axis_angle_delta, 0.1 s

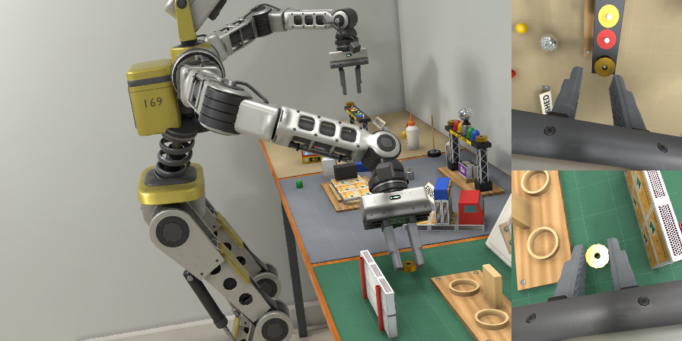R 351 -711 53, -3 -68 -73, -100 4 0, 25. L 491 236 167, 0 -3 -100, -98 18 0, 32. Base. Camera 73 -1685 542, 5 96 -29, 99 -9 -14

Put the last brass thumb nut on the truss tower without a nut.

right position: 1.2 3.4 3.6; rotation: 0.00 0.01 1.00 6.6; gripper: 2.2
left position: 2.2 1.2 0.1; rotation: -0.44 0.06 0.90 9.0; gripper: 3.7
base: 0.0 0.0 0.0
